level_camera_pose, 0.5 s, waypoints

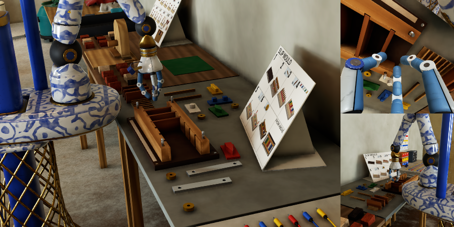R -109 672 1884, 2 100 -2, -26 3 97, 26, tips 0 -32 147, 14 8 147, -13 7 147. Base. Camera 1638, -2 37 93, 100 7 0
R473668721502600498474503597026t500500500i500500500m500500500 B500500500

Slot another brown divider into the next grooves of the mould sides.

R456672771500600499473501596026
